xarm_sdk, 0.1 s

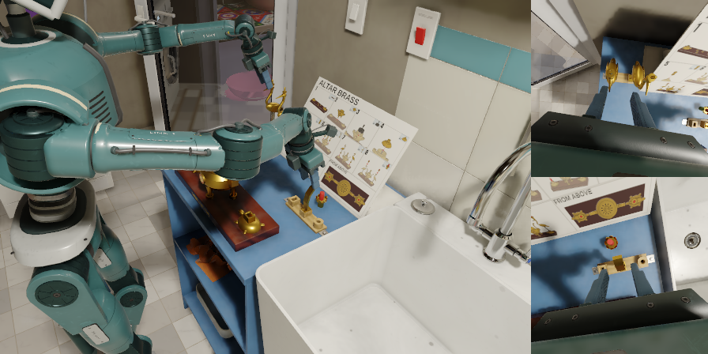R 615 -37 133, 29 7 -95, 25 -97 0, 40. L 627 400 236, 37 6 -93, 15 -99 -1, 40. Base. Camera 216 -840 786, 26 77 -59, 95 -31 2
right.set_servo_cartesian([615.3, -37.3, 133.4, 179.7, -17.6, 14.4])
right.set_gripper_position(306)
left.set_servo_cartesian([626.6, 399.7, 236.1, -179.5, -22.0, 8.1])
left.set_gripper_position(312)
base.move(0.0, 0.0, 0.0)

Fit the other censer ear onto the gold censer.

left.set_servo_cartesian([637.7, 419.9, 224.6, -179.8, -23.0, 14.0])
base.move(-0.1, -0.1, 0.0)
